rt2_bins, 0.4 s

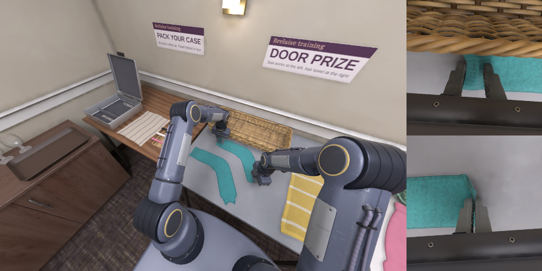R 454 -55 814, 5 3 -100, -85 -53 -6, 3. L 613 226 813, 0 -5 -100, -2 -100 5, 26. Base. Camera 42 40 1518, 59 33 -74, 49 -87 0

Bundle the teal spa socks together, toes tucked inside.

0 128 128 128 128 128 128 255 128 127 128 127 128 128 236 128 128 128
